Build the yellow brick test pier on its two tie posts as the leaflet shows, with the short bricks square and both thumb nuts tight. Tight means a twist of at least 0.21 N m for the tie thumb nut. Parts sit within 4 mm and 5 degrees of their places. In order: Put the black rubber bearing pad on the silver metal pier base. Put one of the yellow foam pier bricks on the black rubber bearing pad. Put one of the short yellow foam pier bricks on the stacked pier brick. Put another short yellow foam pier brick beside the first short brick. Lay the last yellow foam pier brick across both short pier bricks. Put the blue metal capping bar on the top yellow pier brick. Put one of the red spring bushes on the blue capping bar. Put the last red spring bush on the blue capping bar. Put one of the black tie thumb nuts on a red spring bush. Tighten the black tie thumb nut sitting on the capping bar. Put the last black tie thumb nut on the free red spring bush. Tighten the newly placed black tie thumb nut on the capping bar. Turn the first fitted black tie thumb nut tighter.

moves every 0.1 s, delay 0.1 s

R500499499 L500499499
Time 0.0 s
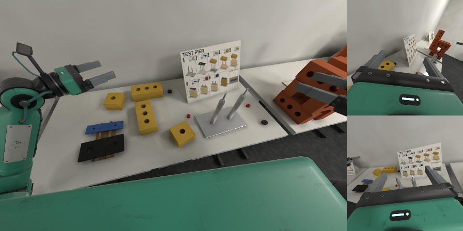C554 R592550318447516584585508552110e639571186 L438554342571508570571492430110e359615251

R500497499 L500497499
R500492499e500492500 L500492499e500493500
R500485499e500485500 L500485499e500485499
R500478498e500479500 L500478498e500479500
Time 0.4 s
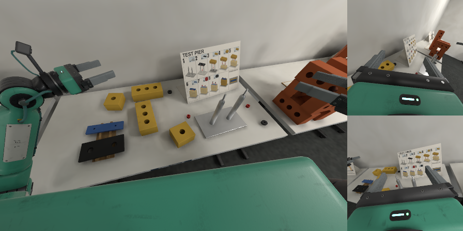C554 R592550318447516584585508552110e639572186 L438554342571508570571492430110e359616251

R500473498e501476501 L500473498e499476503
R500474499e501476501 L499473499e499476503
R499478499e501478501 L499478499e500479500
R499479499e500480500 L500480499e500480499
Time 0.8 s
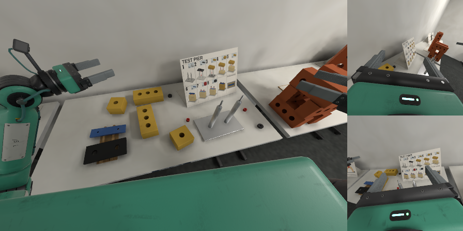C554 R592548318447516584585508552110e640571186 L438553342571508570571492430110e359615252

R500478499e500479501 L500478499e500479500
R500478499e500479500 L500477499e500479501
R500478499e500479500 L500478499e500480500
R499479499e500479500 L500479499e500480499
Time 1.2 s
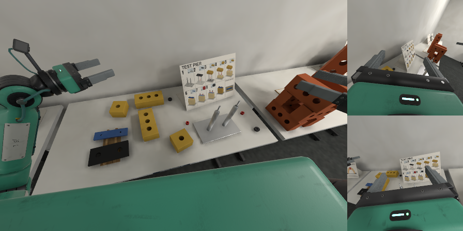C554 R592548318447516584585508552110e640571186 L438553342571508570571492430110e359615252

R500479499e500479500 L500479499e500480498
R500483498e499481499 L500483498e501482496
R500490498e498487498 L500490498e501488496
hold
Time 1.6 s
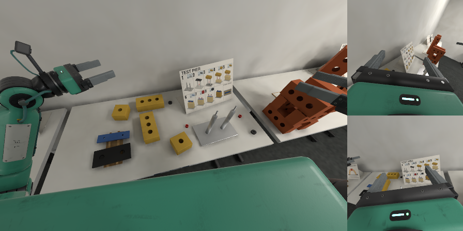C554 R592550318447516584585508552110e639571186 L438554342571508570571492430110e359616251

hold
hold
R500498499
hold
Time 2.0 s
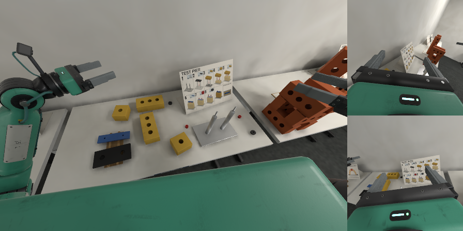C554 R592550318447516584585508552110e639571186 L438554342571508570571492430110e359615250

B499500497
L499499499 B496500486
B492500471
B488500456
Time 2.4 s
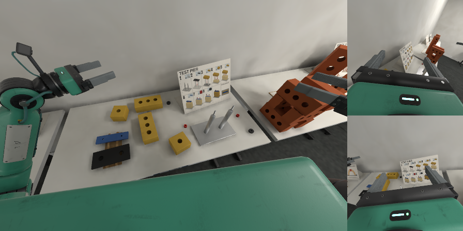C554 R592550318447516584585508552110e640571187 L438555342571508570571492430110e359615249

B484501444
B482501435
B480501430
B480501430
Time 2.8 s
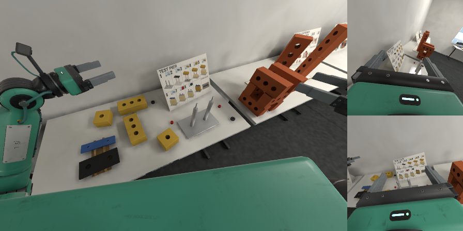C554 R592550318447516584585508552110e640571191 L438554342571508570571492430110e358615248

B482501435
B484500442
B487500454
B491500468
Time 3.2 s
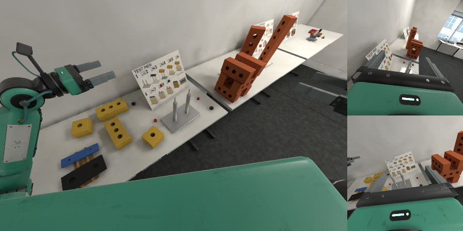C554 R592550318447516584585508552110e640571189 L438554342571508570571492430110e358615249

B496500484
hold
hold
hold
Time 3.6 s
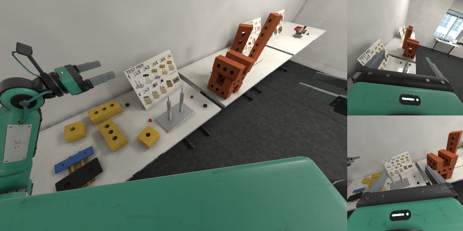C554 R592550318447516584585508552110e639571186 L438554342571508570571492430110e359615251

hold
hold
hold
hold
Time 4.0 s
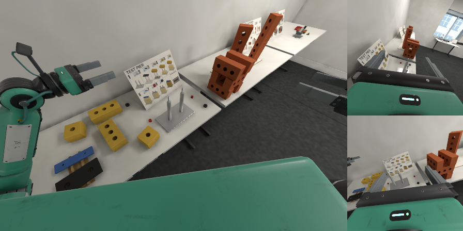C554 R592550318447516584585508552110e639571186 L438554342571508570571492430110e359615251

L491512490499501502500
L483524479498501503500
L476533471497501504500
L475536470496501505500
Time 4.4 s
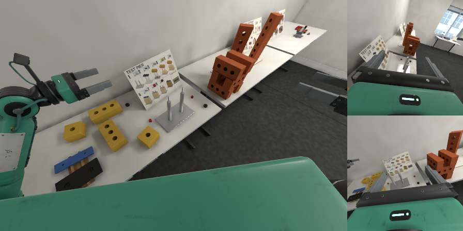C554 R592550318447516584585509552110e639571186 L433561336571512569570493429110e357615241

L474538470496502505500e504507443
L474539470496502505500e512511446
L474540470496501506500
L473539470496501506500
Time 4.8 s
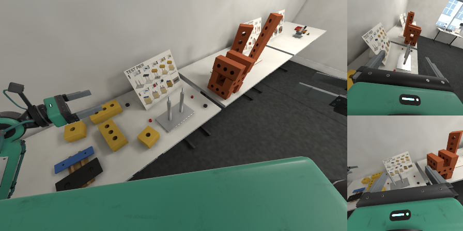C554 R592550318447516584585508552110e639571186 L422578324571521567569494428110e358618217

L473539469496502505500
L473539469496502505500
L473540470496501506500
L473539470496501506500
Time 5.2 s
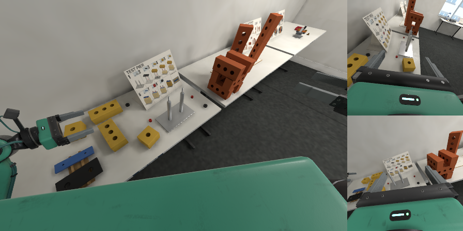C554 R592550318447516584585508552110e639571186 L410595311571530564568495427110e367622197

L473539470496502506500
L474539470496502506500
L473540470496501505500
L472540470496501505500
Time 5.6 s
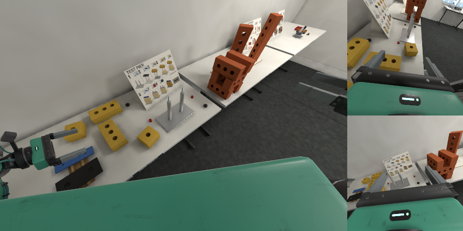C554 R592550318447516584585508552110e639571186 L399612299569540561567497426110e376622181

L473540470496501506500
L473540470495501506500
L473539470495501506500
L473539470496502506500
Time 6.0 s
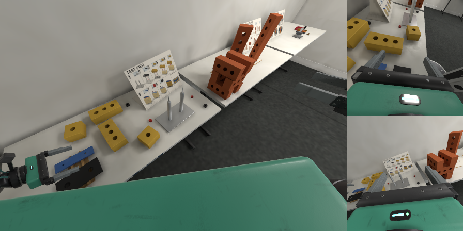C554 R592550318447516584585508552110e639571187 L387629286566548557566498425110e384620170

L473539471496502506500
L473539471496501506500
L475536472496501505500
L478532475497501505500
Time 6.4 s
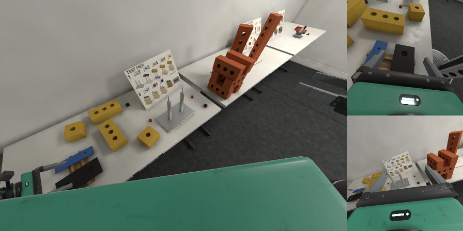C554 R592550318447516584585508552110e639571186 L376646273563557553565499424110e388617164

L483525481498500504500
L488517487498500503500
L494508494
hold
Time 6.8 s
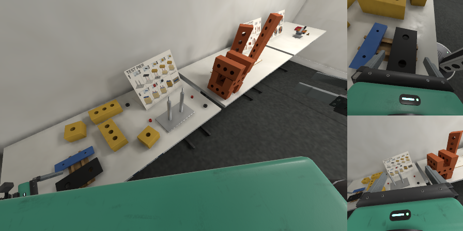C554 R592550318447516584585508552110e639571187 L369655266560561551564500423110e389616162

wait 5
L500499501
hold
hold
L500500500
L501502501
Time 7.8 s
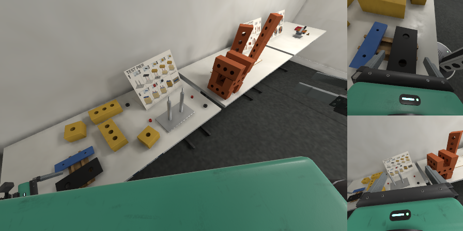C554 R592550318447516584585508552110e639571187 L369655266560562551564500423110e389615162

L504510505
L507518509
L507517508
L505512505
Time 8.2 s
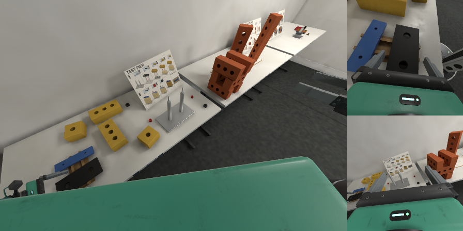C554 R592550318447516584585508552110e639571187 L371660268560561551564500423110e389617163

L503507502
L501504501
hold
hold
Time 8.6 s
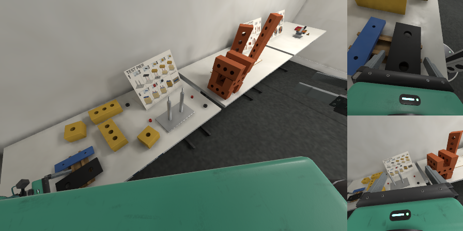C554 R592550318447516584585508552110e639571187 L372663269560561551564500423110e390619165

L500500500500500500474
hold
hold
L496499504501499501500
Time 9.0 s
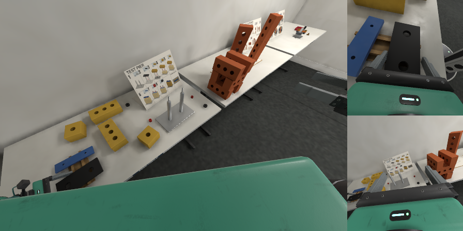C554 R592550318447516584585508552110e639571187 L373664269561561550564500423092e390619165

hold
hold
L495497506501499501491
L496483506
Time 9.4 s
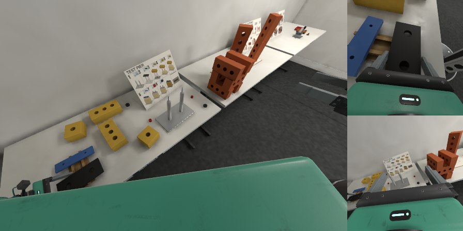C554 R592550318447516584585508552110e639571187 L373664269561561550564500423091e390619164

L499467509501500501500
L513461516500503500500
L529466522500506499504
L536468526501507499500
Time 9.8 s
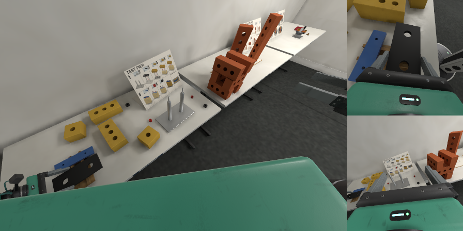C554 R592550318447516584585508552110e640571186 L377651273561562549562501422090e388616164

L536470527501507499500
L536471528500507499500
L536470528500507499500e479505527
L535471528501507500500
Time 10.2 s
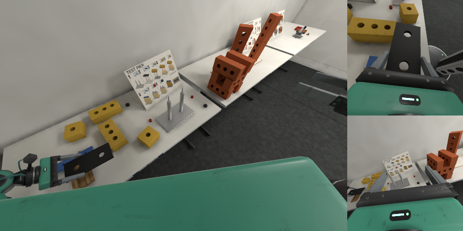C554 R592550318447516584585508552110e639571186 L393639285566562542554500416090e379616171

L536471528501507500500
L537471528501506499500
L537472528501505499500
L536474528501504499500
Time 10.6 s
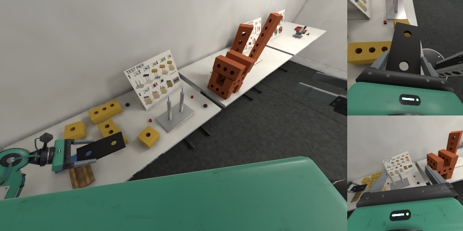C554 R592550318447516584585508552110e639571186 L409627297570562536545501411090e369617185

L537475529501503499500
L538475530
L538476530e490504556
L539478531500499500500e498510559
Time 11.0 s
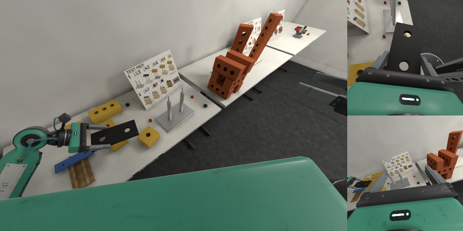C554 R592550318448516584585508552110e639571186 L425617309571562533542501409090e359617206

L540480531501498499500
L540481532501496499500
L541483532501494499500
L541484532501493499500
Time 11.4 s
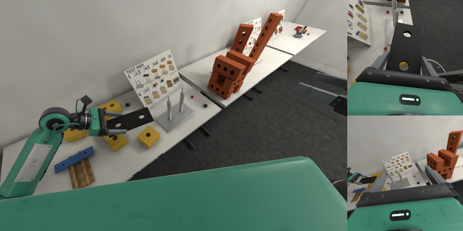C554 R592550318447516584585508552110e639570186 L442609323570562536546501411090e360621231

L541485533501494499500e532515558
L540485534501495499500
L539486535501496499500
L539486537
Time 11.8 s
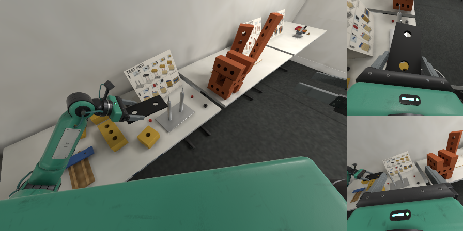C554 R592550318447516584585508552110e639570186 L459603337567561542553501415090e372626255

L537487538500499500500
L536489538
L536491539501499499500e538496540
L536497537501497499500
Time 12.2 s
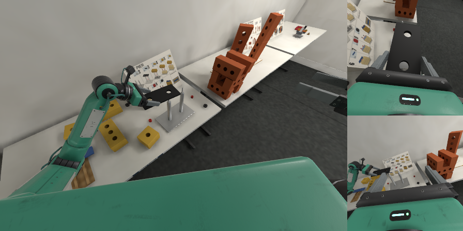C554 R592550318447516584585509552110e639571186 L475599353566562543554500416090e386625277

L538502535501495499500
L536510529501492500500
L532515521501489500500
L522515513501491499500
